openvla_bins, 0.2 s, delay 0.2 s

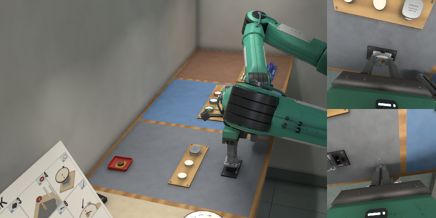R 323 101 1497, 4 89 45, 34 -43 83, 6. L 225 151 1377, 4 89 45, 34 -44 83, 41. Base. Camera 820, -4 -89 -45

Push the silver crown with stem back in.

128 128 128 128 128 128 0 128 127 128 128 128 128 139 128 128 128
